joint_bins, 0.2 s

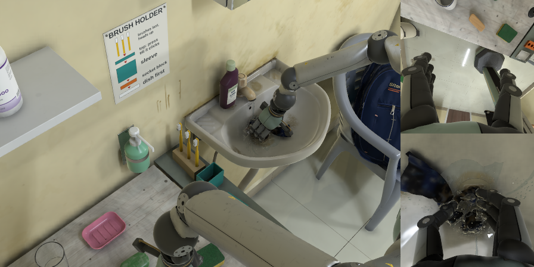R joints 73 44 -106 76 -50 -19 44, 615 -349 -16, 26 -10 -96, 25 97 -4, 36, tips 0 -28 145, 23 25 146, 0 26 146, -23 26 146. L joints -18 133 9 109 -62 33 -142, 459 447 339, 0 0 -100, 0 -100 0, 126, tips 0 76 145, 23 -74 147, 0 -74 147, -23 -74 147. Torso joints 860. Base. Camera 233 755 1259, 34 -57 -75, -85 -53 1

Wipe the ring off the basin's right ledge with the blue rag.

129 129 129 130 126 128 129 73 128 128 128 128 128 128 128 128 128 128 128 128 128 128 128 128 128 128 128 255 128 128 128 128 128 128 128 128 128 128 128 128 128 128 128 128
